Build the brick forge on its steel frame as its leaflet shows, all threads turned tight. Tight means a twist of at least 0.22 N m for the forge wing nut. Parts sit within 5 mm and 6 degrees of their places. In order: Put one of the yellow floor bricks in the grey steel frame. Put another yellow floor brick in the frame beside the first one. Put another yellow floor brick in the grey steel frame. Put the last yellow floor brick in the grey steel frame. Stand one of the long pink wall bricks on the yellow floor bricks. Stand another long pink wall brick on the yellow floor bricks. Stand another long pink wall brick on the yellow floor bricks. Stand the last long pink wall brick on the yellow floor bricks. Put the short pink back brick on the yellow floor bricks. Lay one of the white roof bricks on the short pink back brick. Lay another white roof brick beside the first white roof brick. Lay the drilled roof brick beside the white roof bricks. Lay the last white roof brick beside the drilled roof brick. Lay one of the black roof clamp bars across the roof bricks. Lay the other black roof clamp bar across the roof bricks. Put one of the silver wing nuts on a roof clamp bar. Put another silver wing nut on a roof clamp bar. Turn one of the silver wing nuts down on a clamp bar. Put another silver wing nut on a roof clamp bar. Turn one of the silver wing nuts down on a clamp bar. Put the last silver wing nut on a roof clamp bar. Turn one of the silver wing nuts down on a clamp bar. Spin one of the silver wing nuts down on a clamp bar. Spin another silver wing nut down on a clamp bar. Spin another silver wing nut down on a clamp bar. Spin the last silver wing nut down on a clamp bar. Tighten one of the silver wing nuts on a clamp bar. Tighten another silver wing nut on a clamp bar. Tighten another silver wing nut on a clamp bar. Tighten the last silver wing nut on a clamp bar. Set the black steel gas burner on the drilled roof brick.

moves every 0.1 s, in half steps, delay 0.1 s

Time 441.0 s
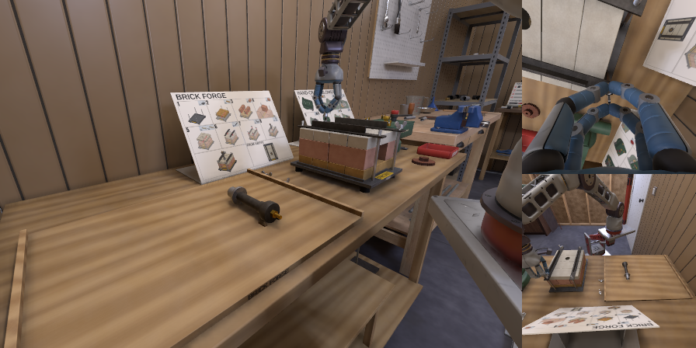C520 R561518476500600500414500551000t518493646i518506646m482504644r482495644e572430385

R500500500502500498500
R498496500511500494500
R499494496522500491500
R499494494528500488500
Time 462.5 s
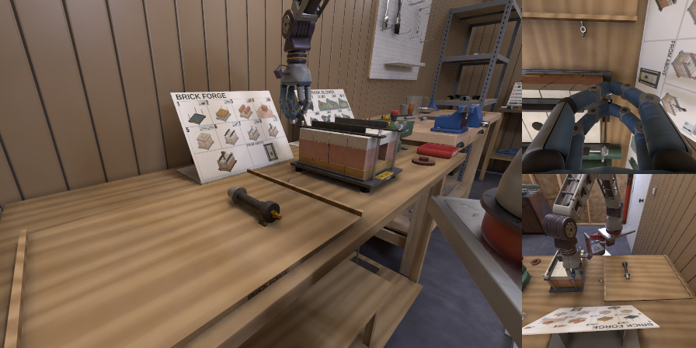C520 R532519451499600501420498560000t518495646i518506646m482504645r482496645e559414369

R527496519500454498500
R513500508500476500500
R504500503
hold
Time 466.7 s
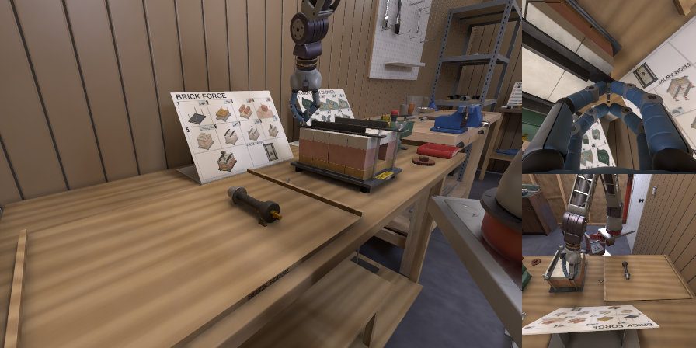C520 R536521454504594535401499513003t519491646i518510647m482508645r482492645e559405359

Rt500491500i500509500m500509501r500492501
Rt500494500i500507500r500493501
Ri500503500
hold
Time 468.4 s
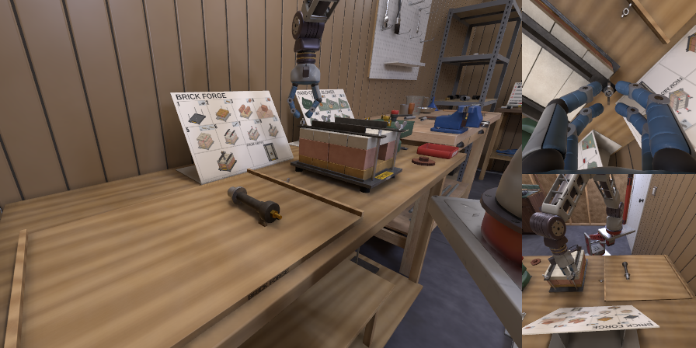C520 R536520454499600500401499512018t519483646i518517647m482517646r482484646e560416371

R500524502500494500500t500504500i500495500
R500508500500490500500t500504500i500495500m500496500r500504500
R500502500500492500500t500504500i500495500m500496500r500504500
R500500500t500504500i500495500m500496500r500504500
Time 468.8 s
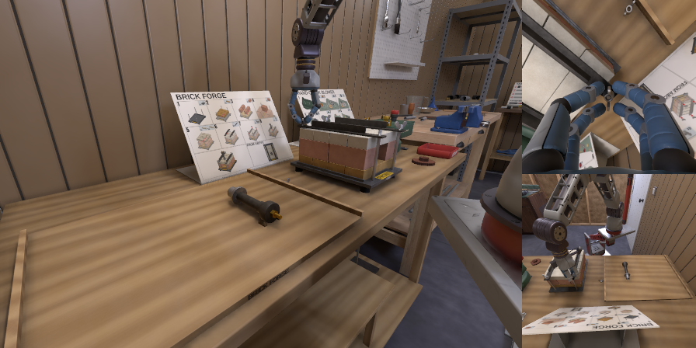C520 R536524454499600500400499508007t519488646i518511647m482512646r482488646e560417373

Rt500504500i500494499m500496500r500499500
R500500500500506500500t500504500i500499499m500496500r500499500
R500500500500544500500t500504500m500496500
R500500500500586500500t500501500i500497499m500499500r500501500
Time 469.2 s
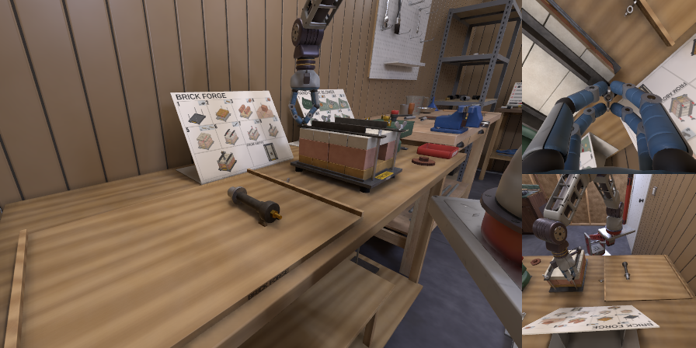C520 R536524454499600500401499513002t519492647i518509647m482508647r482488647e560417372

R500500500500604500500t500510495i500482492m500486493r500516493
R500500500500608500500t500520488i500469482m500472483r500529484
R500500500498608500500t500527482i500462474m500464474r500535476
R500500500498608502500t500526483r500533478
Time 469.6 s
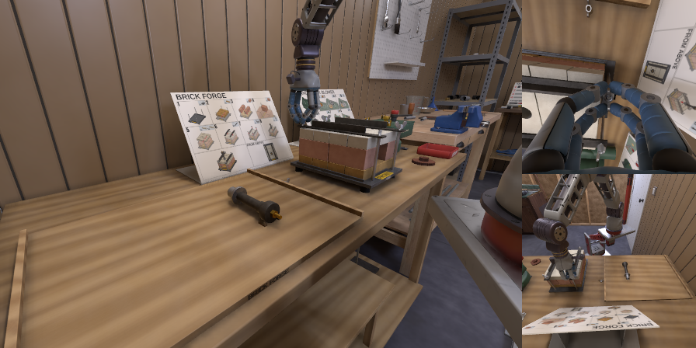C520 R536524454499600500439499579000t519493646i518507646m482506646r482492645e560417373

R500498500500608500500m500465475
R500498500500608500500i500464475
R498498500500608500500
R500498500500608500500
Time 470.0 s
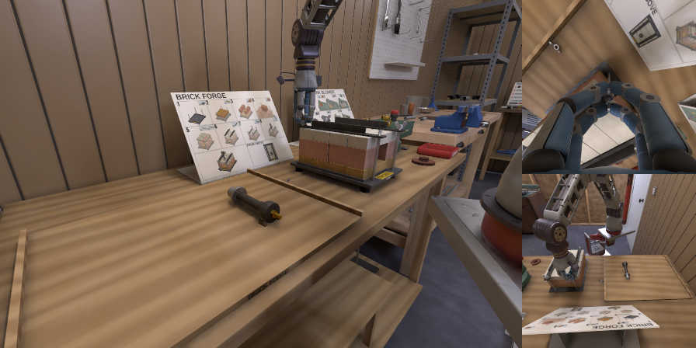C520 R536524454499600500515500599000t519494646i518507646m482506645r482493645e560417373

R500498502500608500500
R500498502500608500500
R500498502500608500500
R500498502500608500500
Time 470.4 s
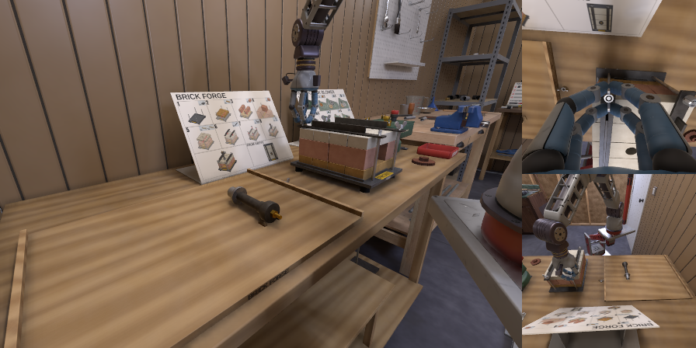C520 R536524454499600500582500557000t519494646i518507646m482506645r482493645e560417373

R500498502500606500500
R500498502500606500500
R500498502500608502500
R500498502500608502500
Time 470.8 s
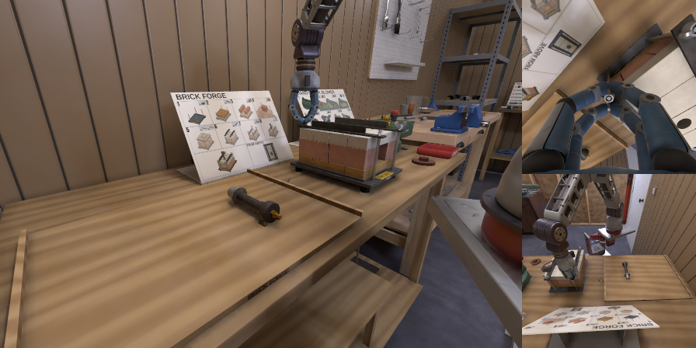C520 R536524454499600500598501480000t518494646i518507646m482506645r482493645e560417373

R500498502500608500500
R500498502498600500500
R500498502500564500500
hold
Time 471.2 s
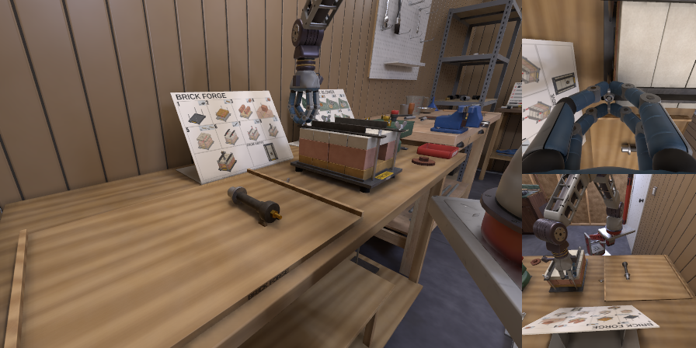C520 R536525454499600500558500419000t519494646i518507646m482506646r482493645e560417373

hold
hold
Rt500514493i500480490m500481490r500517492
R500496502t500501500i500499500m500499500r500501500
R500494502t500499500i500501500m500501500r500499500
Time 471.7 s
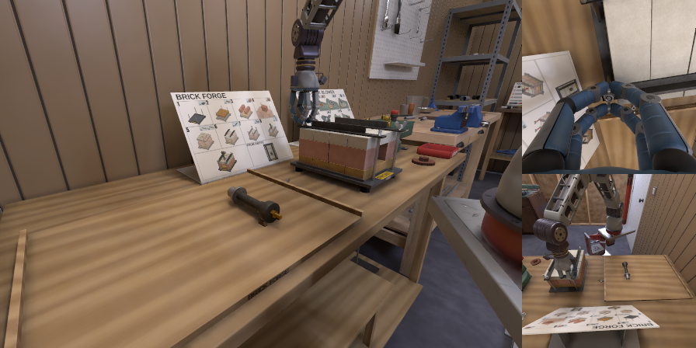C520 R536524454499600500554501416000t519493646i518508647m482507646r482492646e560417372

R502492502
R502486500t500500499i500499499m500499499r500500499
R500482500t500499499i500499499m500500499r500499499
R500476500t500495499i500504499m500504499r500495499
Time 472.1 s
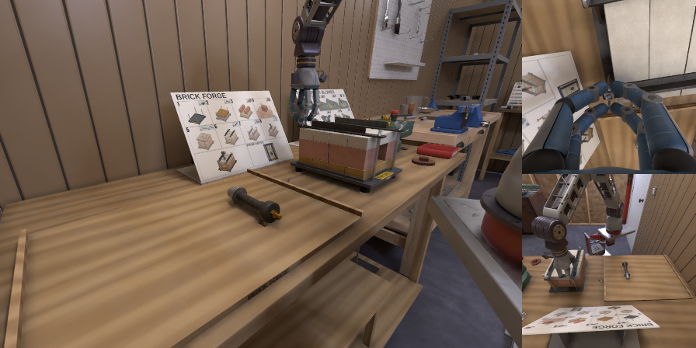C520 R537522454499600501555501416002t519492646i518510647m482509646r482491645e560416372

R498472498500498500500t500491501i500509500m500510500r500491501
R497474491500480500500t500492501m500508501
R494482485500458500500r500496502
R492490476500436500500i500502500
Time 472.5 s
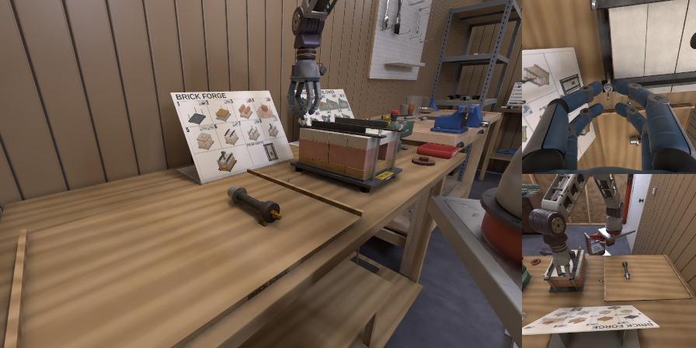C520 R536516453499600501567501426019t519483646i518518647m482517646r482482646e560413369

R489496470500418500500m500501500
R489500470500410500500
R489502470500408498500
R489500468500408498500
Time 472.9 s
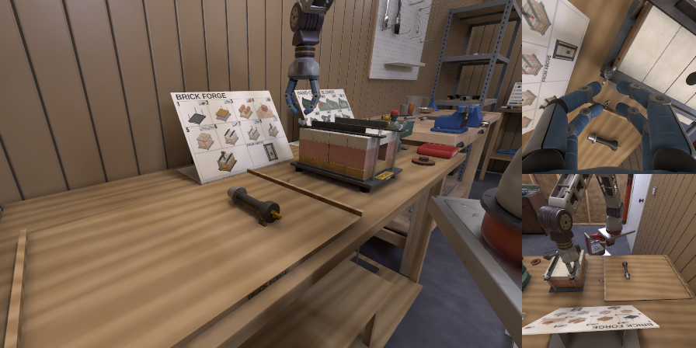C520 R533516446499600501598501482020t519482646i518518647m482518646r482482647e560410365

R489502468500408500500
R491504470500408500500
R489508470500408500500
R489514470500408500500
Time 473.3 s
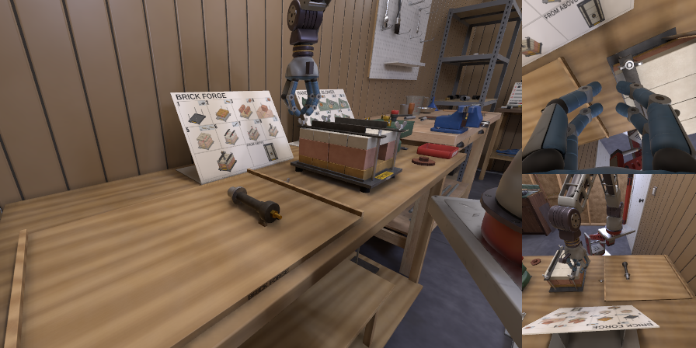C520 R531517439499600501587500549020t519482646i518518647m482518646r482482647e559407361

R489518468500408500500
R489526468500408500500
R489532468498408500500
R489538470500408500500
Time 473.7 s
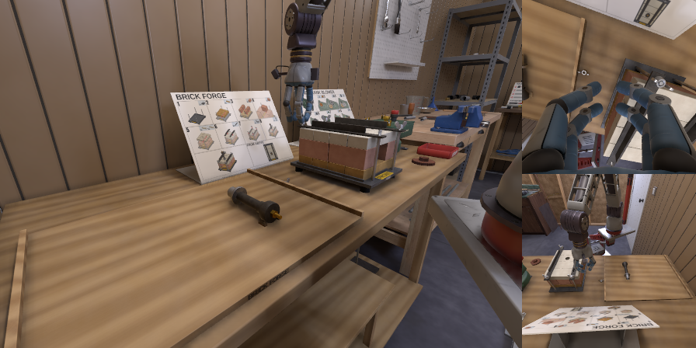C520 R528522432499600500535500594020t519482646i518518647m482518646r482482647e557406359

R489546470500408500500
R491568470500412500500
R490592472500416500500
R490600472500420500500
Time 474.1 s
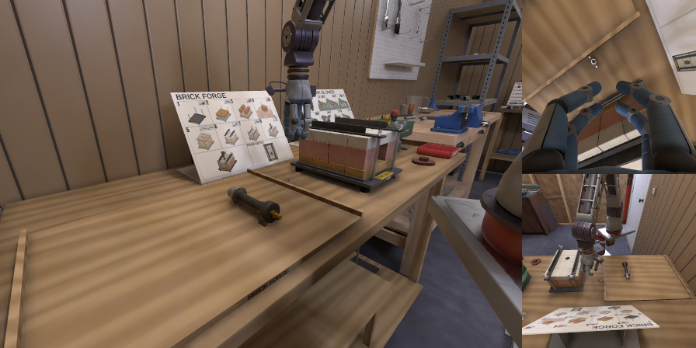C520 R526537426499600500469499595020t519482646i518518647m482518646r482482647e554409362

R492596474500428500500
R495576483500446502500
R496554489500466502500
R499528494502484500500
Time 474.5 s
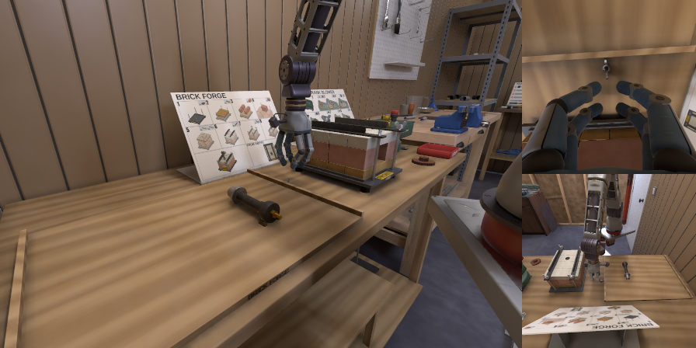C520 R525554422499600500433499575020t519482646i518518647m482518646r482482647e549416368

hold
R500500500500500500500
hold
R500502500t500501500i500498500m500499500r500502500
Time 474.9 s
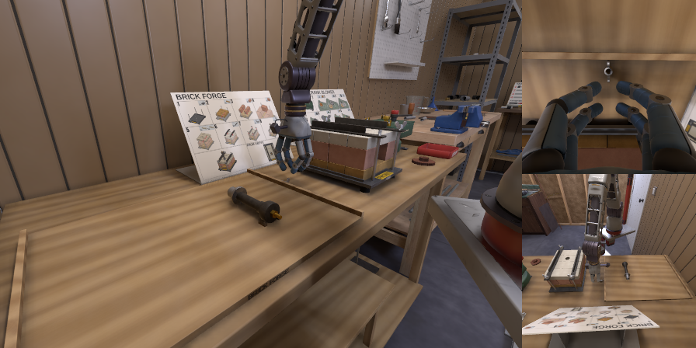C520 R525555421499600500432499573020t519482646i518518647m482518646r482482647e549417368

R500506500t500502500i500496499m500497499r500504499
R500512500t500511496i500484494m500484494r500516493
R500518500t500502500i500498500m500498500r500501500
R498520498t500506498i500491497m500491497r500510497
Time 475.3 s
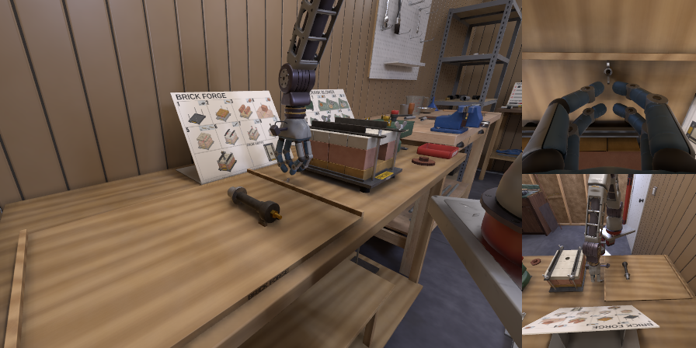C520 R525558421499600500432499573004t519489644i518509644m482509644r482492643e548418369

R498522500t500496502i500506503m500506503r500493503
R500522500
R500516500
R500508500
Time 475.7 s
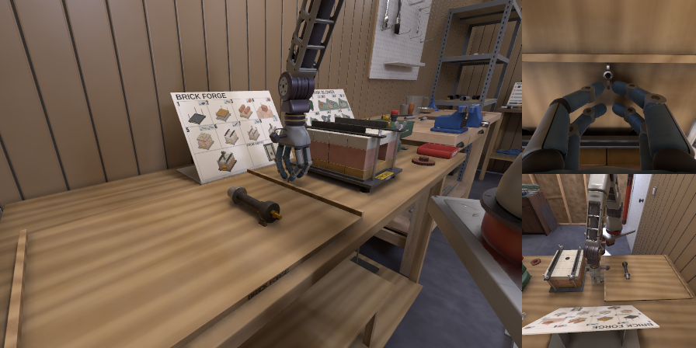C520 R524562421499600500432499573012t519486646i518514646m482514646r482486646e547421371

R500504500
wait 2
Rt500503500i500497500m500497500r500503500
Rt500505500i500495500m500495500r500504500
Ri500495500r500504500
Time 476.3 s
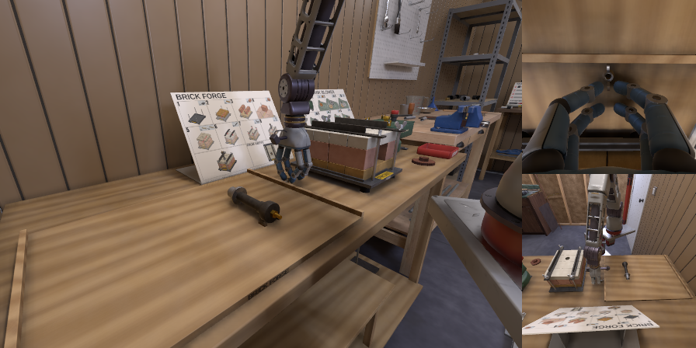C520 R524563421499600500432499573010t519487646i518513647m482513647r482487646e547421372

Rt500505500i500495500m500495500r500504500
Rt500504500i500495500m500495500r500504500
Rt500502500i500495500m500495500r500504500
Rt500499500i500500499m500496500r500505500
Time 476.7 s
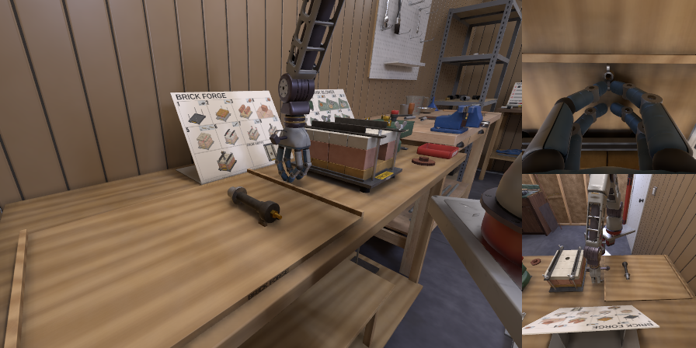C520 R524563421499600500432499573001t519492647i518509647m482507647r482491646e547421372

Rt500502499i500496498m500498499r500501499
Rt500507497i500492496m500493496r500506497
Rt500510496i500487495m500489494r500511495
Rt500510495i500485493m500488493r500512494
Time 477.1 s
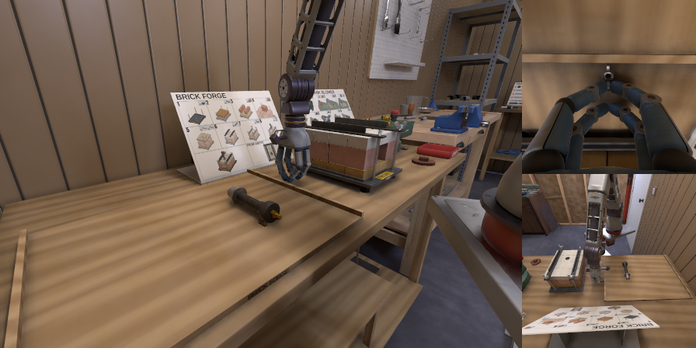C520 R524563421499600500432499573000t519492647i518508647m482505646r482493646e547421372

hold
Ri500486494m500489495
Rt500509496
hold
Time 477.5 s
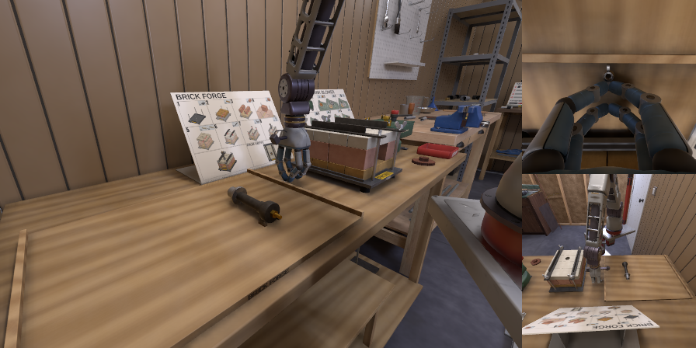C520 R524563421499600500432499573000t519493646i518508647m482505646r482494645e547421372

R502490500
R502472502
R508450501
R516434501
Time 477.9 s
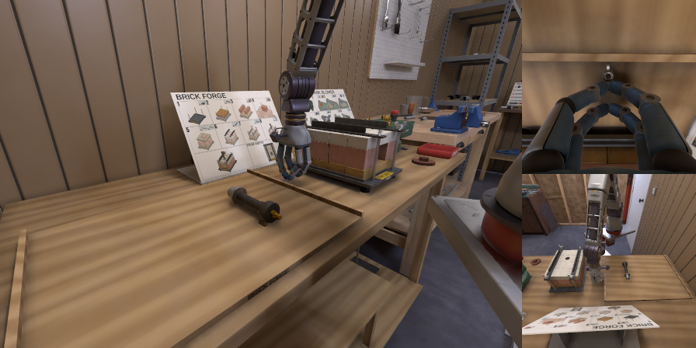C520 R525559422499600500432499573000t519492646i518507647m482505646r482494645e549418369

R527422496500496500500
R540416492500494500500
R550414492500494500500
R554414491500494498500
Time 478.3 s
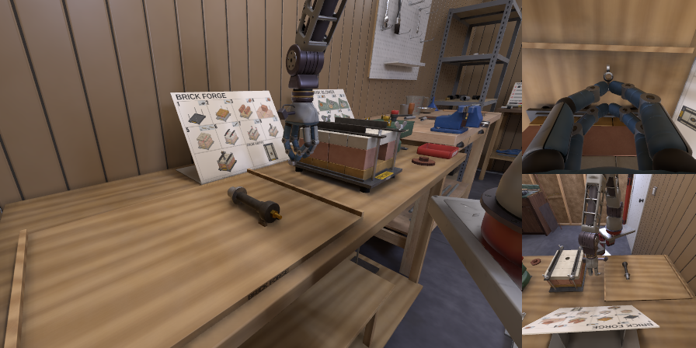C520 R532541420499600501430499571000t519492646i518507647m482505646r482494645e557406359

R558418489498494498500
R565422488498492500500
R575434488500492500500
R585450485500490498500
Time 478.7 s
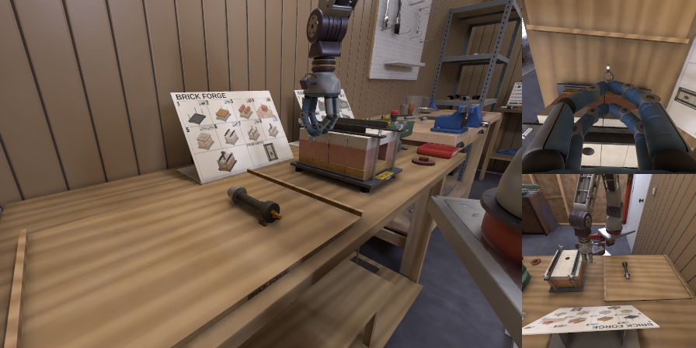C520 R545523418499600501426498567000t519492646i518507647m482505646r482494645e567396348

R591468486500488498500
R598480483498488500500
R600486484498488500500
R598492483498488498500
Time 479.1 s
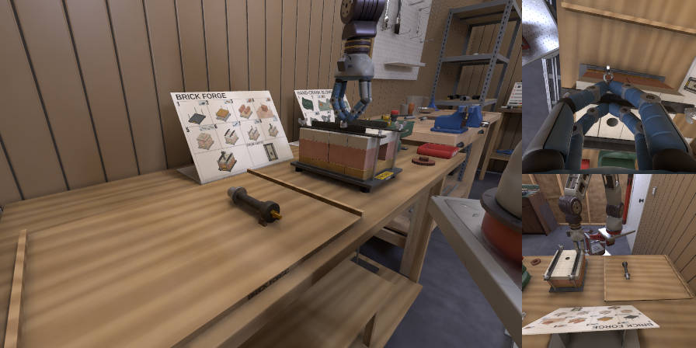C520 R566517415499600500420499561000t519492646i518507647m482505646r482494645e577392341

R583498485501490496500
R560506490498494498500
R533508495
R512506498
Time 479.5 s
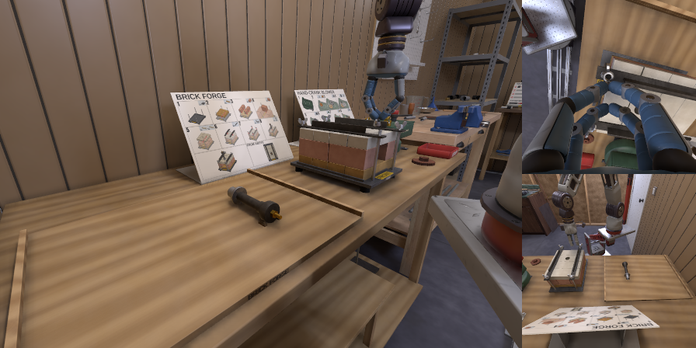C520 R582517412499600500417500555000t519492646i518507647m482505646r482494645e582392340

R502502498500500498500
hold
hold
hold
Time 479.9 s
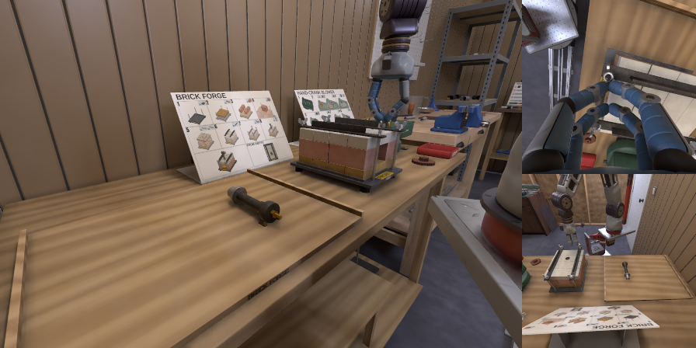C520 R583517412500600500417500555000t519492646i518507647m482505646r482494645e582392340

hold
R500504502491500507500
R501508504481500515500
R503510507479500519500
R501508504479500517500
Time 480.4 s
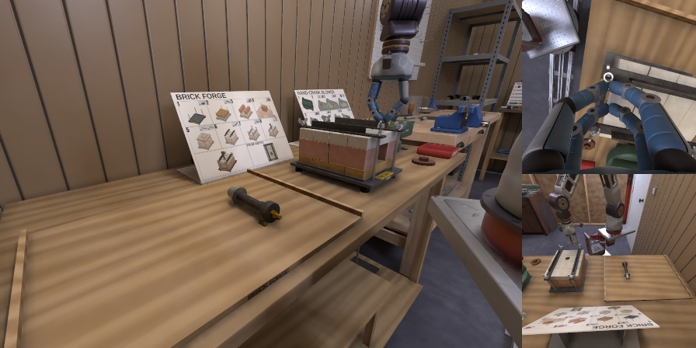C520 R583518412493599491417499555000t519492646i518507647m482505646r482494645e584395346

R499506504486500510500
hold
hold
hold
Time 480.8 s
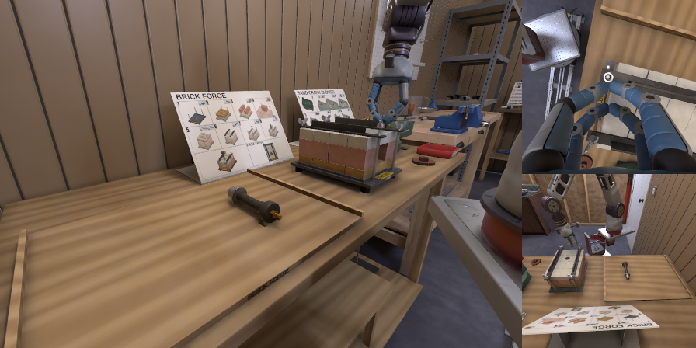C520 R583519412487598483417498555000t519492646i518507647m482505646r482494645e585397350

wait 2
R502500500
R502504500500500502500
R500508500500498502500
R498508500500494500500
R498508502500490500500
